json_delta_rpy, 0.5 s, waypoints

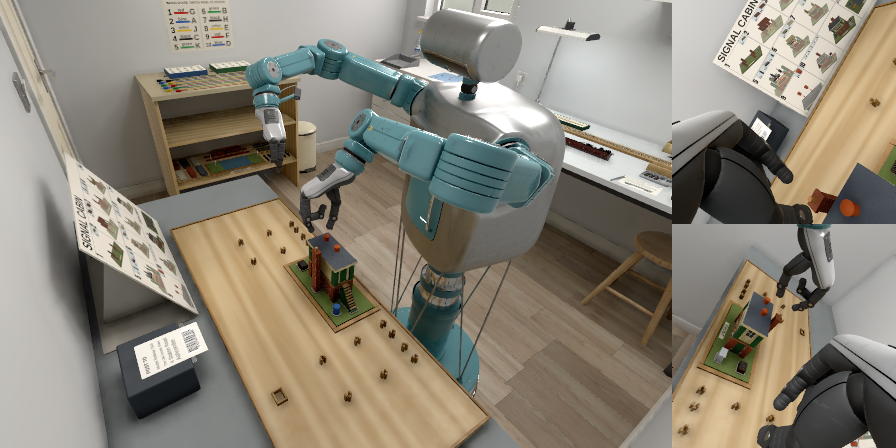R 523 -83 233, 0 0 -100, 0 100 0, 9, tips 15 29 124, 15 64 126, 7 43 74. L 459 160 205, -1 18 -98, -99 -10 -1, 14, tips 15 -26 124, 15 -67 126, 6 -43 74. Base. Camera 592 789 680, -21 -78 -59, -97 23 4

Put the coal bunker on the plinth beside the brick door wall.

{"right": {"position": {"x": -0.2, "y": 0.0, "z": 0.3}, "rotation": {"roll": -0.1, "pitch": 0.0, "yaw": 0.0}, "grip": 0.09, "thumb": {"thumb_x": 0.1, "thumb_y": 0.0, "thumb_z": 0.0}, "index": {"index_x": 0.0, "index_y": -1.0, "index_z": 0.0}, "middle": {"middle_x": 0.0, "middle_y": 0.1, "middle_z": 0.2}}, "left": {"position": {"x": -67.7, "y": 145.6, "z": 17.2}, "rotation": {"roll": -5.9, "pitch": -0.2, "yaw": -33.1}, "grip": 0.14, "thumb": {"thumb_x": -0.2, "thumb_y": -0.1, "thumb_z": 0.0}, "index": {"index_x": -0.7, "index_y": 0.1, "index_z": -0.8}, "middle": {"middle_x": -0.1, "middle_y": -0.2, "middle_z": 0.1}}}
